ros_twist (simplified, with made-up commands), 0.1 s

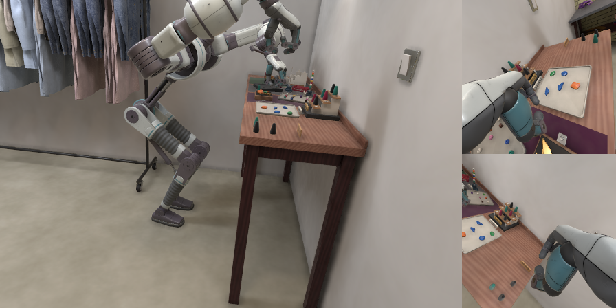R 612 -582 1171, 1 0 -100, 91 42 1, 8, tips 24 37 133, 26 78 135, 9 54 92. L 578 -84 963, 3 -8 -100, -80 59 -7, 7, tips 24 -38 134, 26 -77 136, 9 -54 93. Camera 673 -1746 1270, -16 91 -39, 97 21 9

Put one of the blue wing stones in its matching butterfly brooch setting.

right_twist: {linear: {x: 0.001, y: 0.001, z: 0.000}, angular: {x: 0.00, y: 0.00, z: 0.00}}
right_gripper: {position: 0.009}
right_thumb: {thumb_x: 0.000, thumb_y: 0.000, thumb_z: 0.000}
right_index: {index_x: 0.000, index_y: 0.000, index_z: 0.000}
right_middle: {middle_x: 0.000, middle_y: 0.000, middle_z: 0.000}
left_twist: {linear: {x: 0.096, y: -0.100, z: -0.023}, angular: {x: 0.02, y: 0.03, z: 1.13}}
left_gripper: {position: 0.007}
left_thumb: {thumb_x: 0.000, thumb_y: 0.000, thumb_z: 0.000}
left_index: {index_x: 0.000, index_y: 0.000, index_z: 0.000}
left_middle: {middle_x: 0.000, middle_y: 0.000, middle_z: 0.000}
